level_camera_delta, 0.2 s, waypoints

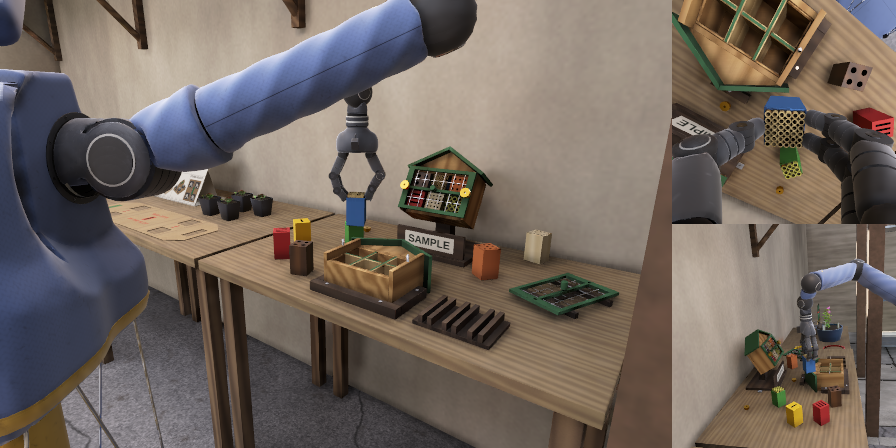R 54 262 1189, -1 100 0, -98 -1 18, 44, tips 0 -33 177, 15 33 178, -15 33 178. Base. Camera 480, 0 28 96, 100 1 0

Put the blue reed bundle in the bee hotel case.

R512499470499513500485t500516496i500487497m500488497 B500500500
